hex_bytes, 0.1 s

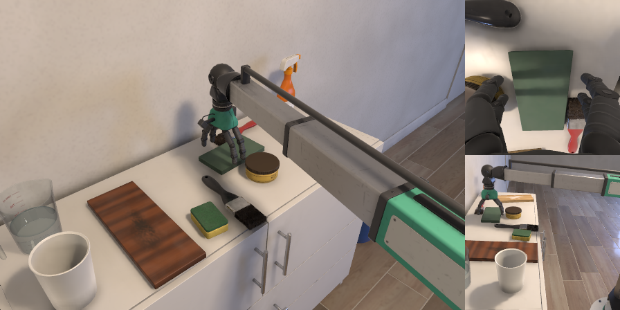R -27 664 1015, 0 100 0, -70 0 71, 125, tips 18 -71 146, 18 70 147, -18 70 147, -18 -70 147. Camera 708, 0 56 83, 100 0 0

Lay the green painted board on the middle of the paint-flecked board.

80080085F800800800013800800800800800800800800800800800800
